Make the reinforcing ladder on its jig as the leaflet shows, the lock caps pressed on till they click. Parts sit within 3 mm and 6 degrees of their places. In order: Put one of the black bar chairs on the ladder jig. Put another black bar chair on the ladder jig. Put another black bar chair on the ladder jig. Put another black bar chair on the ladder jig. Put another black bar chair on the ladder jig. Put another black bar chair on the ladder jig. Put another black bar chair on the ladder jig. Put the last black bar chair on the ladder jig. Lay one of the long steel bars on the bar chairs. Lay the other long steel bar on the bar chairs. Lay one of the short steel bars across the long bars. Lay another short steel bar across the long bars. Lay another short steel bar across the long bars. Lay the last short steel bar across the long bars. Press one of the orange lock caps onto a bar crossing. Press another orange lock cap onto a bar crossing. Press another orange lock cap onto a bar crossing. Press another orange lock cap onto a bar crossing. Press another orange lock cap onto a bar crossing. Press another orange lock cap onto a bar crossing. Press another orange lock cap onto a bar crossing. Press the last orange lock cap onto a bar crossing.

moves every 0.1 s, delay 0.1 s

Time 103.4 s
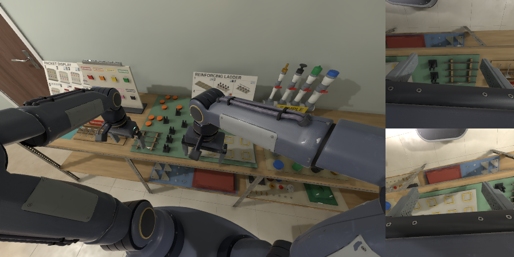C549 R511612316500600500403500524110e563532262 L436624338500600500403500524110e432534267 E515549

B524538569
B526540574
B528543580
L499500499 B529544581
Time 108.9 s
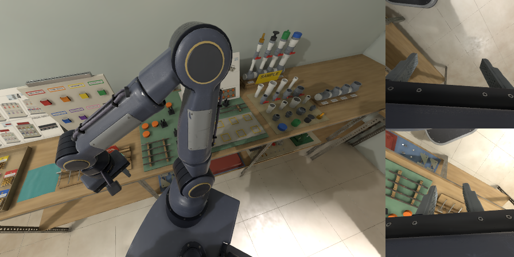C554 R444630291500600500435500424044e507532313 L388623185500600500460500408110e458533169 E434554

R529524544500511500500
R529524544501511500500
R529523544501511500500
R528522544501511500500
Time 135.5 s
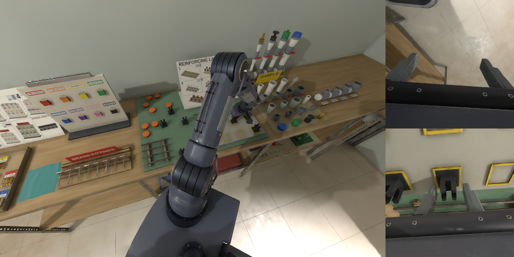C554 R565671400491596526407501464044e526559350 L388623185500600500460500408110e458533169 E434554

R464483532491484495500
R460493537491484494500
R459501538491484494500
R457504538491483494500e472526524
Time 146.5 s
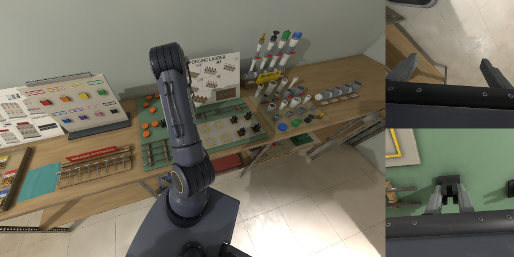C554 R492674395500600500405500469024e486553347 L388622185500600500460500408110e458533169 E434554

R544482494503500499500
R553491493503500498500
R554496494503500497500
R554500494504500497500
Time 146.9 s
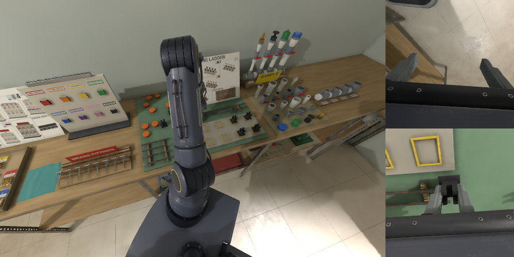C554 R511669393502600505405503469024e496549344 L388622185500600500460500408110e458533169 E434554

R554501493504500498500
R555503493504500498500
R553504494504500498500e520505505
R545505494503501498500e517506506
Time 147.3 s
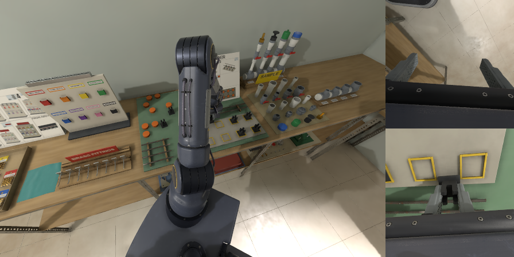C554 R534670391505599510405508470024e506549345 L388622185500600500460500408110e458533169 E434554

R534505495502501498500
R519503497
R507501499
R501499500501500500500
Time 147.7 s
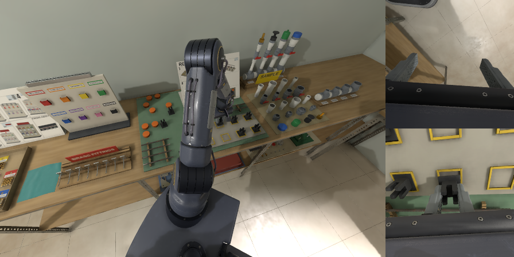C554 R543672390506599512405510470024e510551347 L388623185500600500460500408110e458533169 E434554

hold
hold
R500503499
R500507499
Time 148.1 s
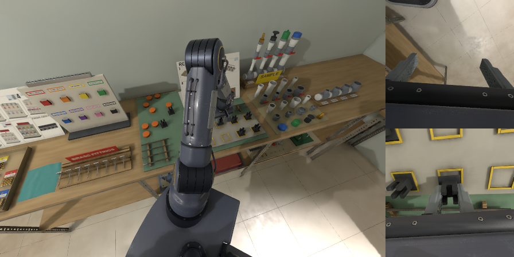C554 R543673390506599513405510471024e510551347 L388623185500600500460500408110e458533169 E434554

R500508499
R500506500
R499504498499500501500
R499502497497500502500
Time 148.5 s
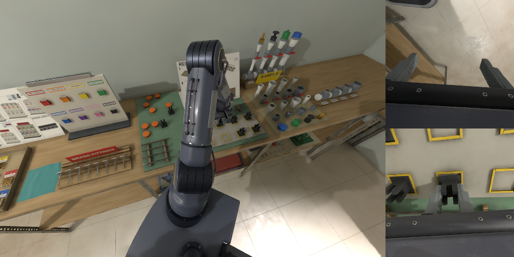C554 R543676390506599512405509471024e511553349 L388623185500600500460500408110e458533169 E434554

R500503499493500504500
R501504500490500506500
R501504500492500505500
R500501500
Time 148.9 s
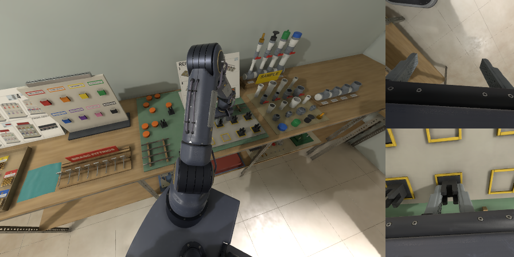C554 R543677390499600501405500470024e511557352 L388623185500600500460500408110e458533169 E434554

hold
hold
R500500499500500500520
hold
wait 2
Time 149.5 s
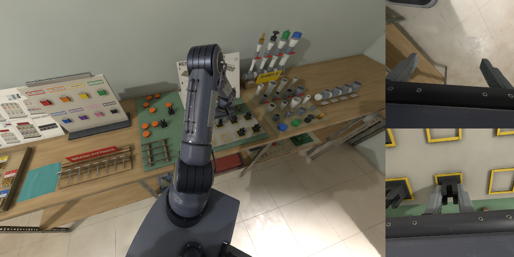C554 R543677390500600500405500470024e511557352 L388623185500600500460500408110e458533169 E434554

hold
hold
R500496500
R500484499
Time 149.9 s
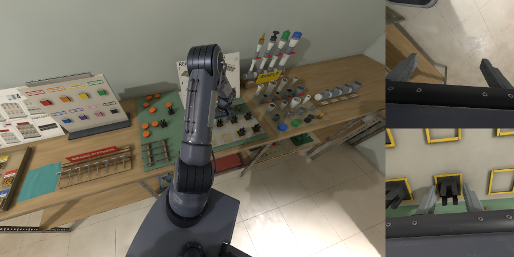C554 R543677390500600500405500470044e511557352 L388623185500600500460500408110e458533169 E434554

R497471496499500500500
R486469486497500499500
R473477474496500499500
R463487465496500499500
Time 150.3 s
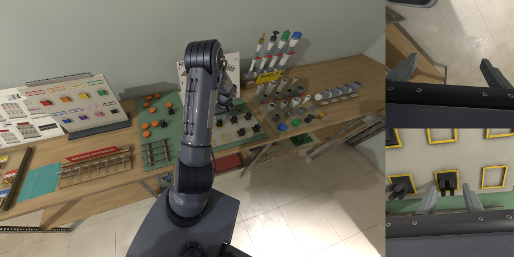C554 R539667386501600498405500470044e507548344 L388623185500600500460500408110e458533169 E434554

R461495463497500499500
R459499462497500499500
R459500462496500499500
R459500461496500499500
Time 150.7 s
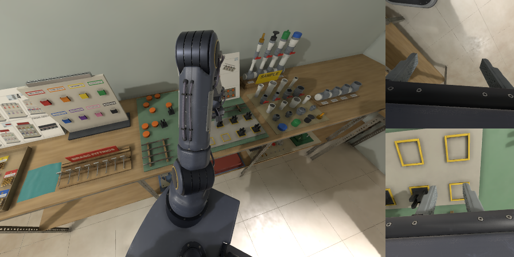C554 R523665371502600494405500470044e504541334 L388623185500600500460500408110e458533169 E434554

R460499462496500499500
R459499461496500499500
R460500462496500499500
R459502462497500500500
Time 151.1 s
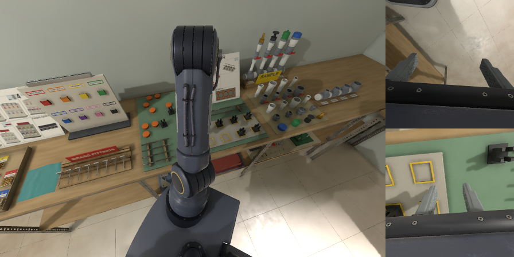C554 R506665355504599488405501470044e503537326 L388623185500600500460500408110e458533169 E434554

R460504463497501500500
R467505469497501500500
R475506477497500500500
R486505486498500500500
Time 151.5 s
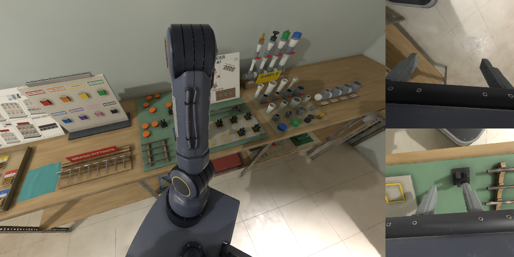C554 R491667341505599485405500470044e499536325 L388623185500600500460500408110e458533169 E434554

hold
hold
hold
hold
